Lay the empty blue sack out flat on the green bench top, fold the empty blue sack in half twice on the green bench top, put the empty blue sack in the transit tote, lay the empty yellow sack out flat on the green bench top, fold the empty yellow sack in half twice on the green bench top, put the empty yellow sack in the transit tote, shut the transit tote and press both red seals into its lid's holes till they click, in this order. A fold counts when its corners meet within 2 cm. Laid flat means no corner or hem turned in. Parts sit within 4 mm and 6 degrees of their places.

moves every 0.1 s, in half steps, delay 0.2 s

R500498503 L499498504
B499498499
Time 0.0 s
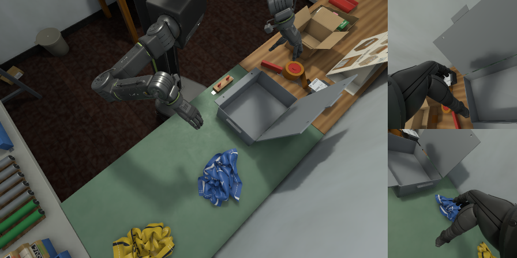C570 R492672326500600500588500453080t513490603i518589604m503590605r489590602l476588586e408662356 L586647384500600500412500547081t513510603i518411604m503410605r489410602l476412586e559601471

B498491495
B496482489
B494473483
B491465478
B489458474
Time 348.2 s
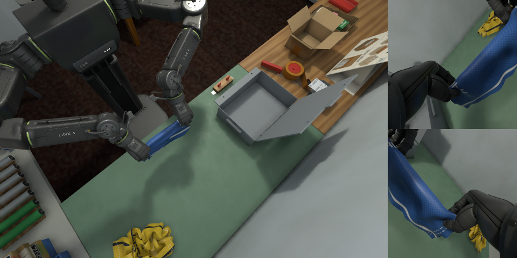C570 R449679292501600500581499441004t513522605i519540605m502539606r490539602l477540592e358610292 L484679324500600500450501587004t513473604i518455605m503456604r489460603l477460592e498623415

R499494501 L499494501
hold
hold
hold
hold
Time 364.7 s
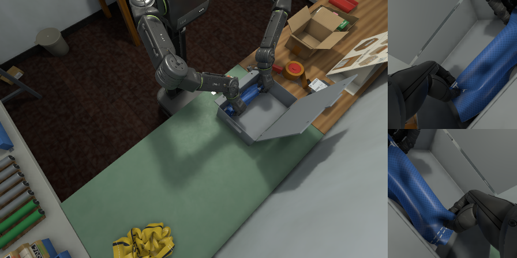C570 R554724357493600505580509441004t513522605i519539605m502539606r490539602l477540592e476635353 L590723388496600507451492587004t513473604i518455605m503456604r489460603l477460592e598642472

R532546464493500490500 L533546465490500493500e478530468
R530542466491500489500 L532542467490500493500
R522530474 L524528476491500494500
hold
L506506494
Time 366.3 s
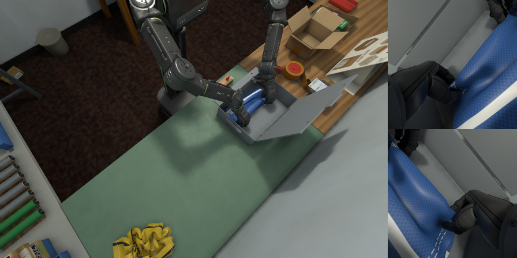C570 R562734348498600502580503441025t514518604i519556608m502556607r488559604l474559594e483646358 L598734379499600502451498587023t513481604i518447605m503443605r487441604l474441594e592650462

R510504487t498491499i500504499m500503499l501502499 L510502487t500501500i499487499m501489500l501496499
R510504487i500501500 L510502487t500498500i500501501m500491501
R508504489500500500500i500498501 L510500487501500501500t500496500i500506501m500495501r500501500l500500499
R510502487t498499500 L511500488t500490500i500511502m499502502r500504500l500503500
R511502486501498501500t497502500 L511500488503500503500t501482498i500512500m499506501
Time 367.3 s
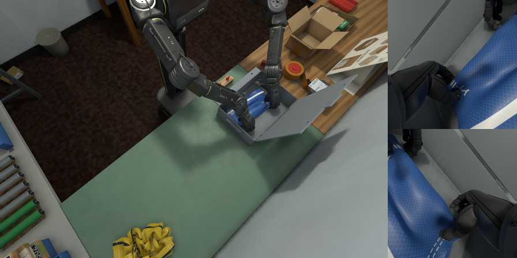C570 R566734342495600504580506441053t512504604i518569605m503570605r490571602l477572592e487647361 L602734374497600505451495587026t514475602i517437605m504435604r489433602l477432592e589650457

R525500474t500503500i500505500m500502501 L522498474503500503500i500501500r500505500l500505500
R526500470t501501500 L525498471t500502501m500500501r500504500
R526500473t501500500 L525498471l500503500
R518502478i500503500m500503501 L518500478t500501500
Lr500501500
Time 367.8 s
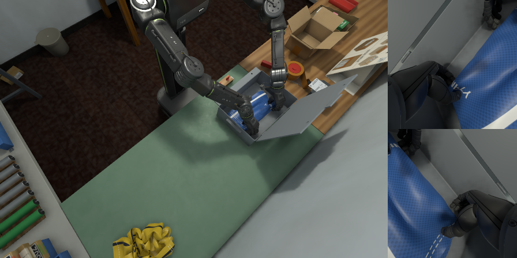C570 R571734338492599507580511441048t511509604i518570605m503570605r490571602l477572592e492651366 L606734369495599509451489587024t513477604i517441605m504440604r489443602l477442592e584652451

Lr500501500l500501500
hold
Rm500505500
Rm499506500 Lt500501501
R497490503499500499500 L497488503497500497500
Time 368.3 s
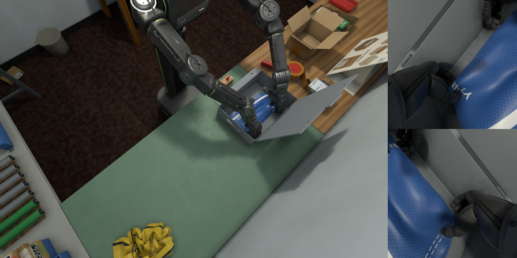C570 R573734335492599506580510441049t512508604i518571605m504568605r490571602l477572592e495654370 L609734367495599509451489587025t513479604i517441605m504441604r489445602l476444592e581654447

R493470507496500496500m499506501 L493468507494500494500
R486440514494500492500i500501501m499506501 L488440516490500493500e553438540
R476408522493500490500i500499500m500504500 L478412526489500495500r500501500
R467386532494500489500i500498500m500500499e439402433 L470390534490500496500t500503500i500498500m500499500r500493500l500493500
R464374537496500490500m501497499e440398445 L465378539490500496500t500508500i500493500m500493500r500490500l500489500
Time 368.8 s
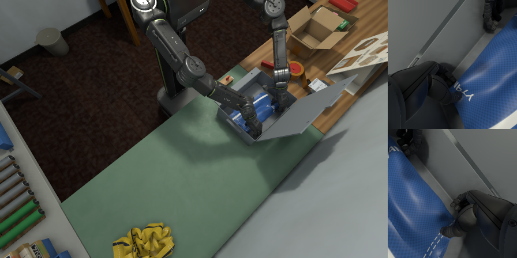C570 R573730336494600504580507441053t512508604i518573606m503574606r490571602l477572592e492650366 L608729367498600506451494587027t513480605i517441605m504440605r489446602l476444592e585650450

R468390533497500492500i500499500m500496500 L468394533493500496500t500512500i500489500m500489500r500485500l500487500
R479426522 L479430522r500489500l501492500
R489464512 L489466512r500493500l501495500
Ll500496499
hold
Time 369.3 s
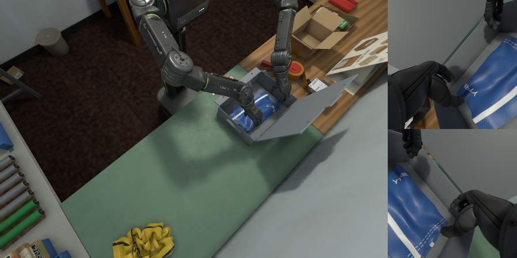C570 R568710341500600500580500441050t512508604i518571605m503571606r490571602l477572592e481633355 L603710373501600500451500587048t513491605i517430605m504430605r489431602l477430592e595635462

hold
hold
hold
R497498503 L496498501
R497498503 L496498501
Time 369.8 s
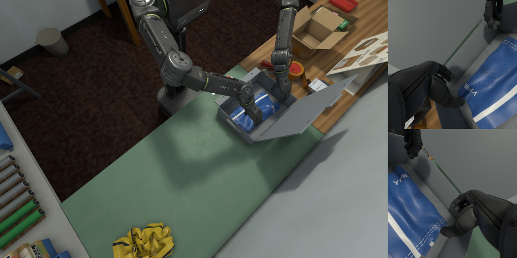C570 R568709341500600500580500441050t512508604i518571605m503571606r490571602l477572592e480632355 L603709373500600500451500587050t513492605i517430605m504429605r489429602l476427591e595634463

hold
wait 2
R490498510490510507500t500505500i500495500m500495500r500495500l500494500 L502478516
R483498517483520514500 L503458528
R476496524476530519500t500505500i500495500m500495500r500495500 L506440539
R474494525474534522500t500504500i500498500m500498500 L508434544
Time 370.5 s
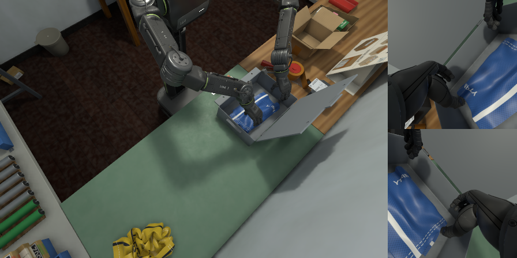C570 R567709342500600500580500440048t512509604i518570605m503570606r490570602l477571592e480632355 L603709373500600500451500587050t513492605i517430605m504429605r489429602l476427591e596634463

R475494526474534522500t501512498i500494499m500496499 L508434544
R474496525472534523500t500502500i500498500m500498500 L508434541e512456545
R474504522472534523500t500498500i500500501m501500500 L508436541e511460544
R472512520472534523500i500502500m500501500 L509438542e508458544
R472528517475534523500i500501500m500501500e557526544 L514440546
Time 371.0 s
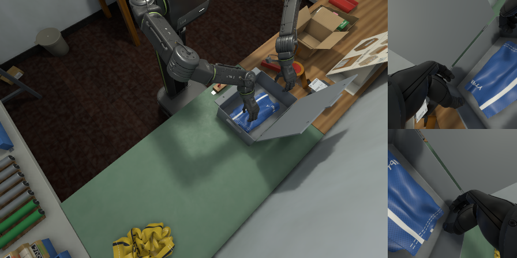C570 R562709346484598485565499424030t513520604i518562605m503563605r490565602l477567592e487630359 L605697381501600500451500587050t513492605i517430605m504429605r489429602l476427591e599627473

R471542516481532523500e552536544 L518442551
R470556510483528523500 L519446552
R472568506486526523500e548556551 L521452553
R472576503488524521500e548558557 L521456551
R473574502488524519500e548556563 L521458548
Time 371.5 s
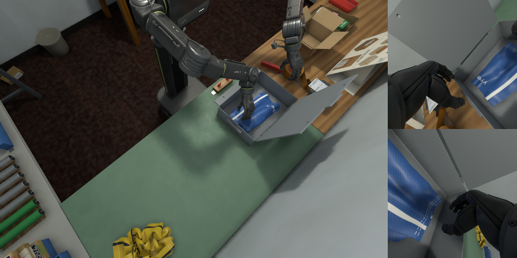C570 R557714349465591477548496412037t512514604i518564605m503564605r490565602l477567592e497634366 L608685390501600500451500587050t513492605i517430605m504429605r489429602l476427591e601619483

R480552503490516513500e536544549 L513470535
R487528502e519524529 L506482520
hold
hold
R497500500
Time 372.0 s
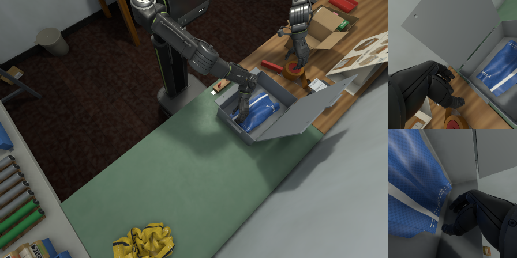C570 R552726349451584476535494407037t512514604i518564605m503564605r490565602l477567592e505643375 L612678398500600500451500587050t513492605i517430605m504429605r489429602l476427591e602617493

hold
hold
R493510502500504500500
R486524500500508500500
R484534502500510500500
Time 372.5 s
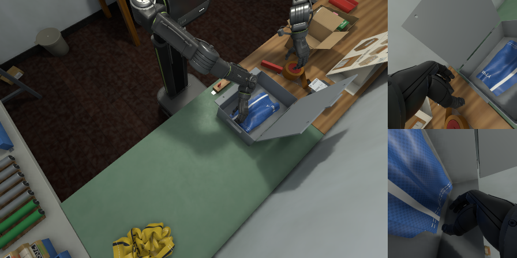C570 R552727349451584476535494407037t512514604i518564605m503564605r490565602l477567592e505643376 L612678398500600500451500587050t513492605i517430605m504429605r489429602l476427591e602617493

R484534502
R490532502
R493528502499502499500
hold
hold
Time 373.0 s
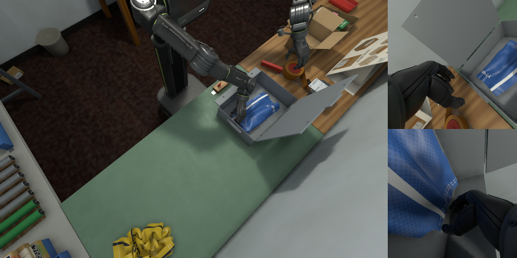C570 R550733349450584478531494405037t512514604i518564605m503564605r490565602l477567592e505649378 L612678398500600500451500587050t513492605i517430605m504429605r489429602l476427591e602617493

R496506501
Rt502499501
Rt503499501
Ri501500500
Rt504499501
Rt505499501
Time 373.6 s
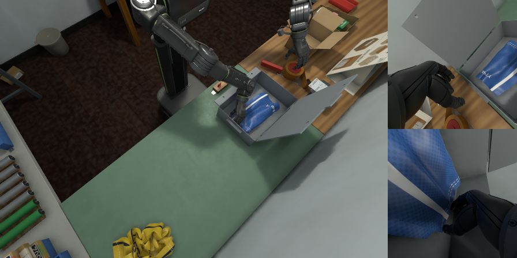C570 R550734349450584478530493405037t510515605i517565605m503564605r490565602l477567592e506651379 L612678398500600500451500587050t513492605i517430605m504429605r489429602l476427591e602617492

Rt503505500i501495500m500495500r500495500l500494500
Rt503510500i501489500m500489500r500489500l500489500
R493506502t503512500i501488500m500488500r500488500l500488500
R492506503t502505500i500488500m500494500r500495500l500495500
R490506504t502505500i501492500m500496500r500496500l500497500
R490508504t502504499i500494499r500496500l500496500
R490508504t503515495i500489496m500495498r500494500l500494500
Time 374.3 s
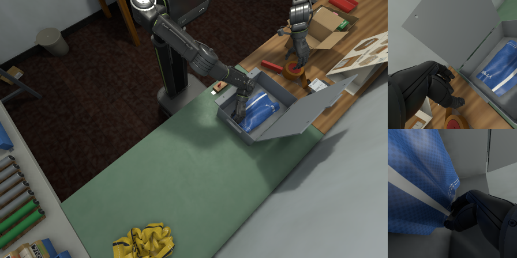C570 R550734349450584477531492405019t511524605i517559606m503553606r490554602l477555592e506650379 L612678398500600500451500587050t513492605i517430605m504429605r489429602l476427591e602617492

R489508503t503524490i500483494m500492497r500494500l500495500 L497498500
R490506504t503519493i501485496
Rt501509497i501492498m500497499
Rt499485506i501503502m500506502r500505500l500504500
Ri500504502
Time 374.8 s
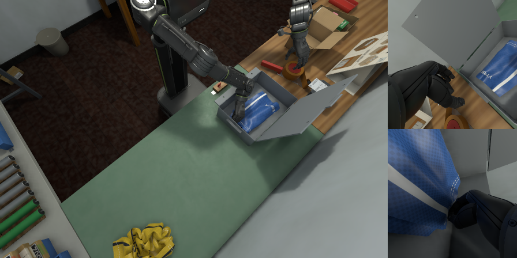C570 R549734349450584477531492405000t514542599i517549603m503545603r490547602l477549592e505650378 L612678398500600500451500587050t513492605i517430605m504429605r489429602l476427591e602617492

Rl500504500
Ri501504502
Ri501504502
Rt500498500i501505502
R497500500500500500500t500499500i501505502
hold
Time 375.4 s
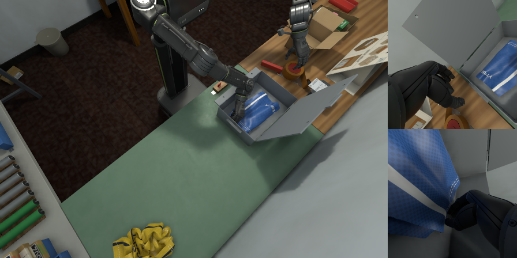C570 R549734350450584477531493405011t512527605i517550605m503552605r490552603l477554592e505650378 L612678399500600500451500587050t513492605i517430605m504429605r489429602l476427591e602617492

Ri502506501
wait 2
Ri501505501
R497494500t500496500i501510501m500505500r500504500l500505500
R497478500t500492500i501515501m500509500r500508500l500509500e506476497
R500462500501496499500t500492500i500515500r500508500e501458487
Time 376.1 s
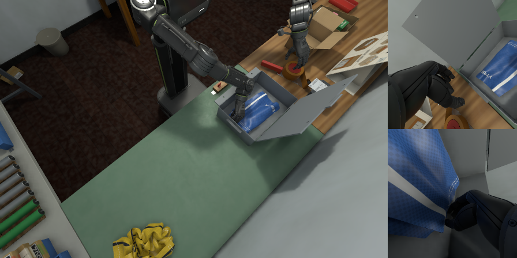C570 R549734350450584477531492405013t512526605i518552605m503552605r490553603l477554592e505650378 L612678398500600500451500587050t513492605i517430605m504429605r489429602l476427591e602617493

R506450503506488494500i499504499e497448475
R513448507511480491500i499497499e481450462
R521450510515470487500i499494500
R527452509518464484500
R531456511519462483500
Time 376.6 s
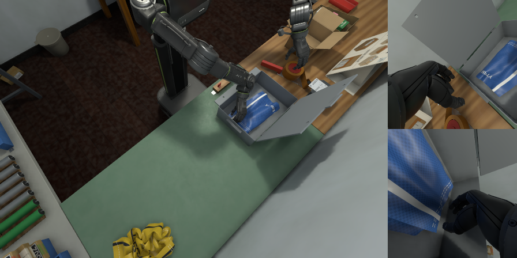C570 R551727350454586477537494407031t512518605i518564605m503561605r490561603l477562592e504642374 L612678398500600500451500587050t513492605i517430605m504429605r489429602l476427591e602617493

R530458512521460481500e457462456 L494498503
R528460511521460481500e448478453 L489496506
R526462511519458483500e447490454 L482494510
R523466508517456486500e450496460 L475492515
R520470508514454488500e458492468 L466490520
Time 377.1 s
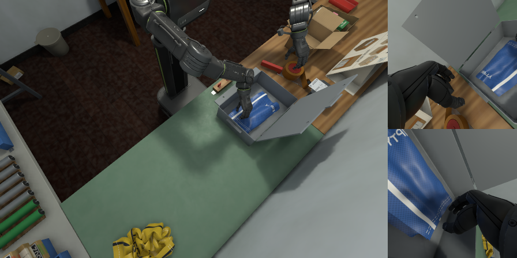C570 R558719352471593478560500420030t512518605i518561606m503561605r490561603l477563592e497634366 L612678399500600500451500587050t513492605i517430605m504429605r489429602l476427591e602617493

R519476507513454493500e466490475 L457488528
R517480508511454494500 L450486532
R514484508513454496500 L447484535
R513484507513452496500 L444482535
R513484507513452496500 L444482535
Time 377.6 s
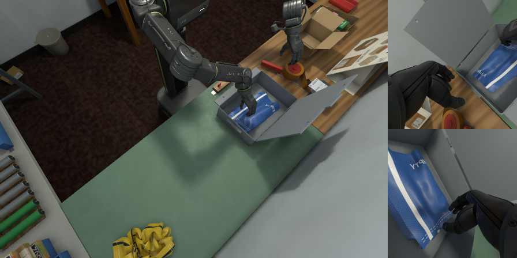C570 R562714354482596480580502440030t512518605i518561606m503561605r490561603l477563592e489631360 L606676403500600500451500587050t513492605i517430605m504429605r489429602l476427591e602616497

R513484507511452494500 L443484536
R513484507511452494500 L444484535
R513486507513452496500 L443484536
R513484507513454496500 L443484536
R511484505513454496500 L443484536e496490521
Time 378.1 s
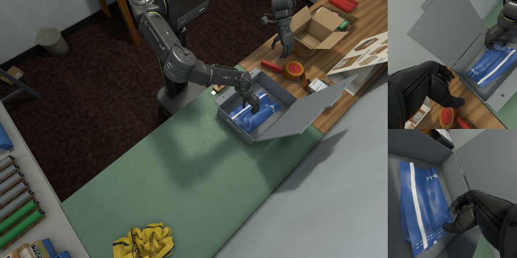C570 R566711356492598484596504472030t512518605i518561606m503561605r490561603l477563592e484629356 L594673410501600500451500587050t513492605i517430605m504429605r489429602l476427591e601616503

R513484507511454494500e494504494 L444482535
R514484505511454494500 L444482535
R514484505510454496500 L443484536
R511484505510458496500 L450486532
R507488504507470496500 L465490522
